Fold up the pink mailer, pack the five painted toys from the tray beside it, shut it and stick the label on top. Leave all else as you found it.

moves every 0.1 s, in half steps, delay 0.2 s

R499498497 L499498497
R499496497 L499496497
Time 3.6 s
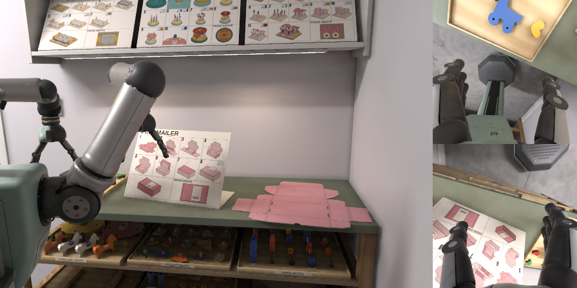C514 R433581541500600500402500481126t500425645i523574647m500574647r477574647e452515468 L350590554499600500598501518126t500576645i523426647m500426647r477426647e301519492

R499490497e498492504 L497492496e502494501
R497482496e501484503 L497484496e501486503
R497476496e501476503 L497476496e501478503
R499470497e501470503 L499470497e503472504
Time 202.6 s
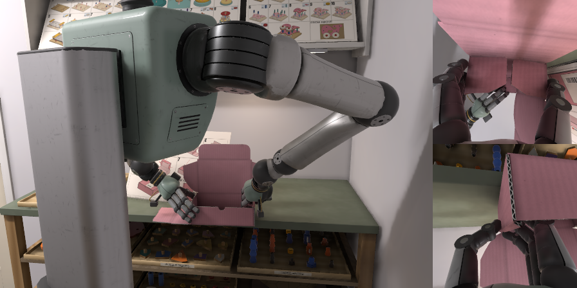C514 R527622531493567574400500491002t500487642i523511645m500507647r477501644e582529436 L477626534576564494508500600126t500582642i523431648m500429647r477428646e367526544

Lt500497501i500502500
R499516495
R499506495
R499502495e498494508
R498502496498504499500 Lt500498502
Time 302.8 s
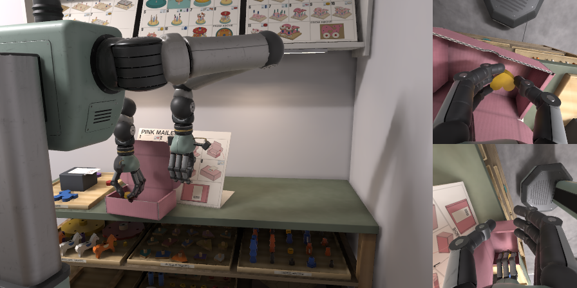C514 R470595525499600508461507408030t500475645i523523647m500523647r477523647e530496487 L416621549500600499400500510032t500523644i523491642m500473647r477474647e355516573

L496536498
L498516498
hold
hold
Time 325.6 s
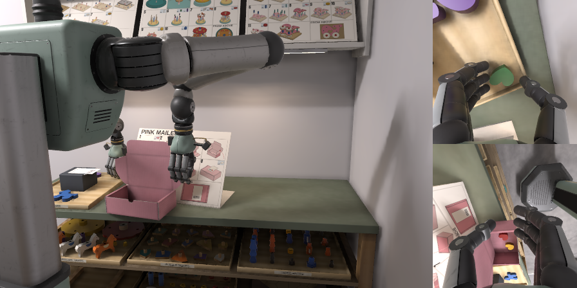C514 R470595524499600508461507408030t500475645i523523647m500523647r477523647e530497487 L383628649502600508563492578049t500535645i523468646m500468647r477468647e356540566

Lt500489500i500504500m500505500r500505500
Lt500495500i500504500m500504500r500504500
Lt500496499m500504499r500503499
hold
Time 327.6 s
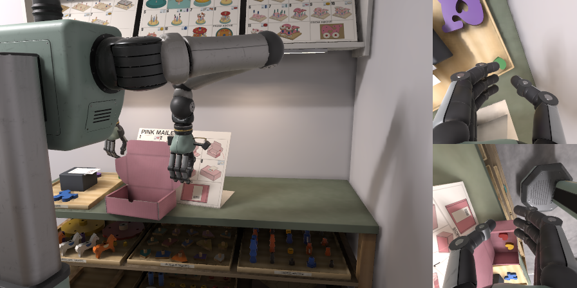C514 R470595524499600508461507408030t500475645i523523647m500523647r477523647e530497487 L382604648505597524562478575020t500520644i523482646m500482646r477482646e348551561

hold
Lt500503500i500496500m500497500r500497500
Lt500507500i500493500m500493500r500493500
Lt500510500i500490500m500490500r500491500
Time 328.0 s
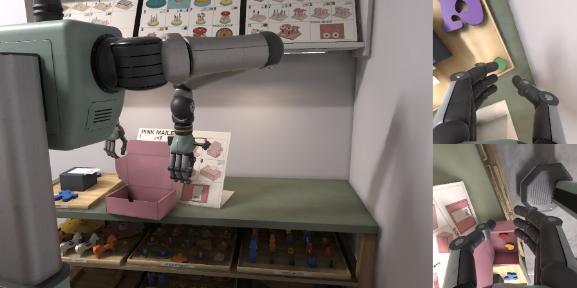C514 R470595525499600508461507408030t500475645i523523647m500523647r477523647e530497487 L382604648505597524562478575024t500522645i523480647m500480646r477480647e348551561

Lt500511500i500489500m500489500r500489500
Lt500509500m500492500
Li500495500m500495500
hold
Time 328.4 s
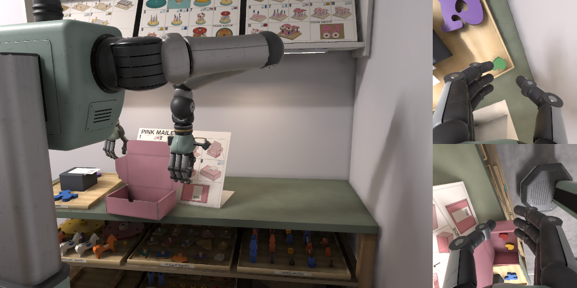C514 R470595525499600508461507408030t500475645i523523647m500523647r477523647e530497487 L382604648505597524562479575044t500531645i523470647m500470647r477470647e348551561

Lr500499500
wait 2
L500506496496498502500
L502524496484490506500
L504538496476486507500
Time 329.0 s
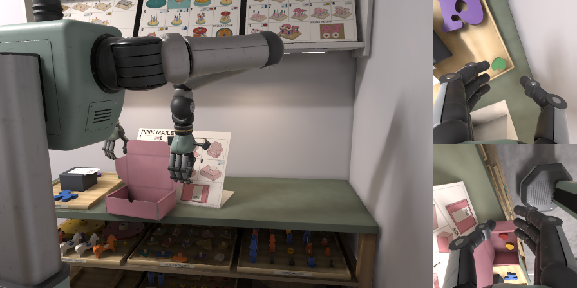C514 R470595525499600508461507408030t500475645i523523647m500523647r477523647e530497487 L382605648504597523562480576051t500535645i523466647m500467647r477467647e349550561

L506542494476486509500
L502542494482488507500
L498538494492494504500
L496538494
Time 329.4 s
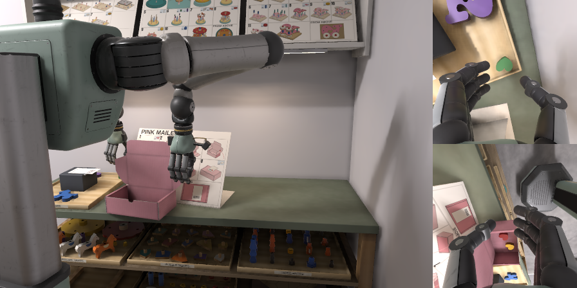C514 R470595525499600508461507408030t500475645i523523647m500523647r477523647e530497487 L383613647498600507555496583051t500535645i523466647m500467647r477467647e355539567

L496538494
L498532496
L500516496
hold
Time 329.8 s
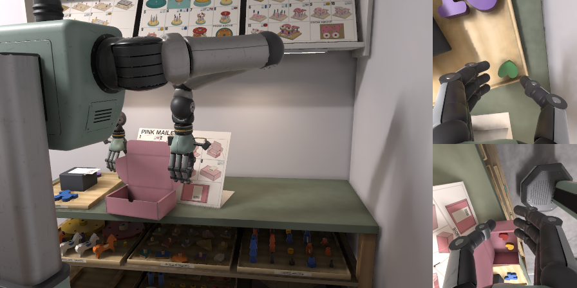C514 R469595525499600508461507408030t500475645i523523647m500523647r477523647e530497487 L383622647497600504554498584051t500535645i523466647m500466647r477467647e357539567

hold
hold
hold
hold
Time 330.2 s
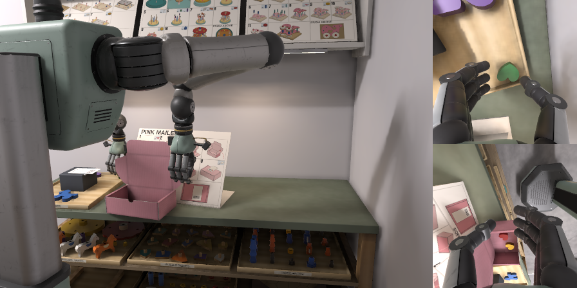C514 R470595525499600508461507408030t500475645i523523647m500523647r477523647e530497487 L383624647497600504554498584051t500535645i523466647m500466647r477467647e357539566

L498494494
L498494492
hold
hold
hold
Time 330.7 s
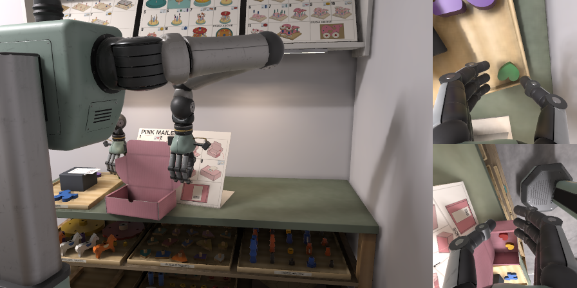C514 R470595525499600508461507408030t500475645i523523647m500523647r477523647e530497487 L383623647497600505554498584051t500535645i523466647m500466647r477467647e357539566

L502502494
L504510494
L502514494
L500512496
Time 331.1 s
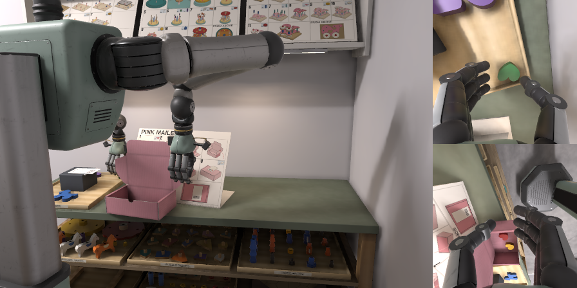C514 R470595525499600508461507408030t500475645i523523647m500523647r477523647e530497487 L383625646497600504554498584051t500535645i523466647m500466647r477467647e357539566

L500512494
L500510494
L498506494
hold
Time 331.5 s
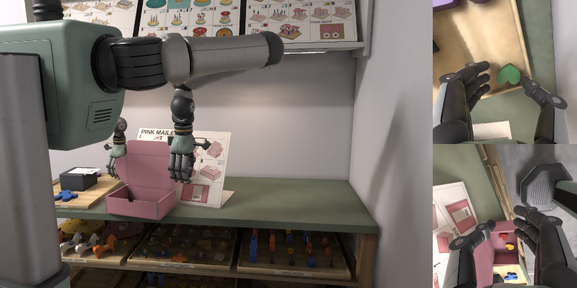C514 R470595525499600508461507408030t500475645i523523647m500523647r477523647e530497487 L383628647497600504554498584051t500535645i523466647m500466647r477467647e359539566

hold
L496496494t500499500i500502500m500502500r500502500
L494496492t500495500i500505500m500505500r500505500
L494496492t500492500i500509500m500508500r500509500
L494496492t500489500i500511500m500511500r500511500
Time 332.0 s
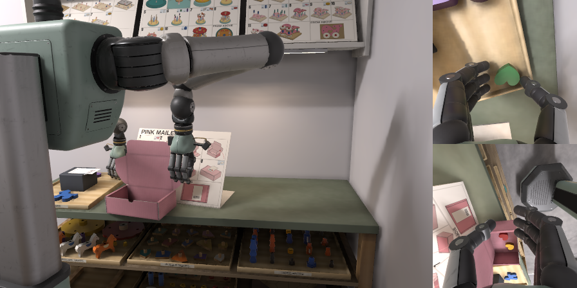C514 R470595525499600508461507408030t500475645i523523647m500523647r477523647e530497487 L383629646497600504554498584049t500534645i523468647m500468647r477468647e358539566

Li500507500m500507500r500503500
Lt500490498i500503499m500505499r500504499
Lt500480493i500507497m500512496r500508497
Lt500472487i500511495m500518494r500513495
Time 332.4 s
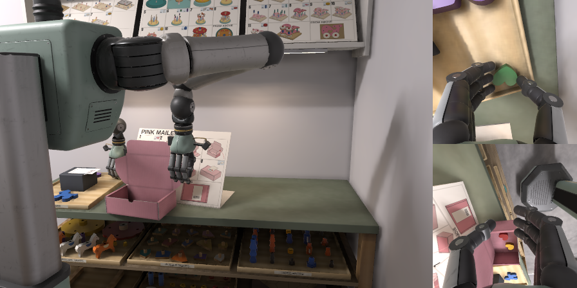C514 R470595525499600508461507408030t500475645i523523647m500523647r477523647e530497487 L382629646497600505554498584039t500529645i523477647m500472647r477476647e358540566

Lt500475489i500510497m500520494
Lt500475490i500510498m500529492r500510498
Lt500478491m500531491r500505499
Lt500478491m500532490
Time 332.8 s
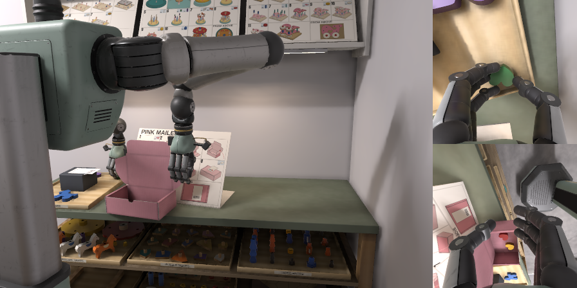C514 R470595525499600508461507408030t500475645i523523647m500523647r477523647e530497487 L382628646497600505554498584037t500521642i523484644m500467647r477488642e358540566

hold
hold
L500492494
L500482494
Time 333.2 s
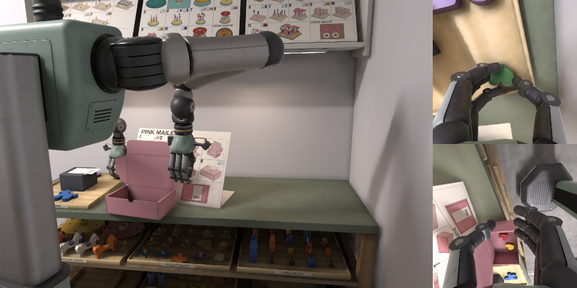C514 R470595525499600508461507408030t500475645i523523647m500523647r477523647e530497487 L382628646497600505554498584036t500521643i523485644m500467647r477491642e358540566

L498472494
L498464494
L500446494504500498500
L502426492510500496500e476524491
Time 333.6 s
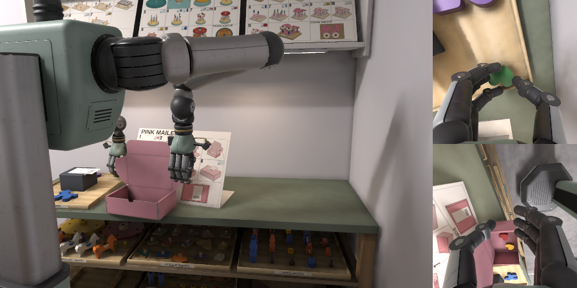C514 R470595525499600508461507408030t500475645i523523647m500523647r477523647e530497487 L383624646496600505554498584036t500521643i523485644m500467647r477491642e356540566

L500410490520500495500e475544481
L500408490524500495500e485548476
L498440492516500496500e498528484
L500478494
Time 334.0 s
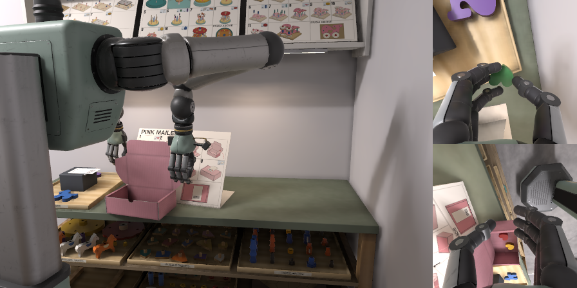C514 R470595525499600508461507408030t500475645i523523647m500523647r477523647e530497487 L382606646500598519554484583036t500521643i523485644m500467647r477491642e351549562

L500496496500500500500
L500498498
hold
L500496496
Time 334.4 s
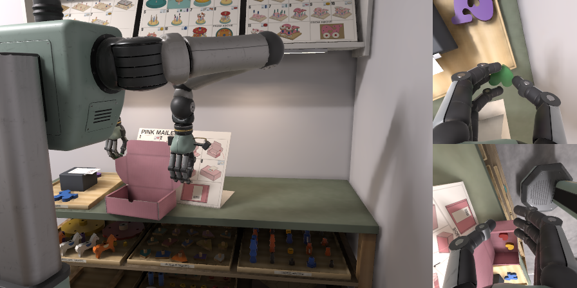C514 R470595525499600508461507408030t500475645i523523647m500523647r477523647e530497487 L382604646500598521554482582036t500521643i523485644m500467647r477491642e351550561

Lt500479492m500533489e492482510
Le483470518
Le481468519
Le483470518
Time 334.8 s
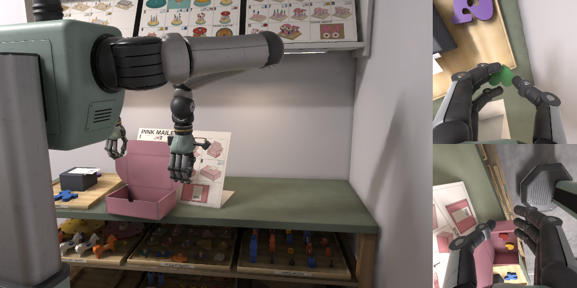C514 R470595525499600508461507408030t500475645i523523647m500523647r477523647e530496487 L383603646500598522554482582036t500522643i523486644m500467647r477491642e350547563

Lt500480493i500505498m500531490r500499501e486468516
Lt500486496i500501499m500528492r500496502e486466516
Lt500487496m500527492e488468514
Lt500484495i500502500m500528492r500498501e490470512
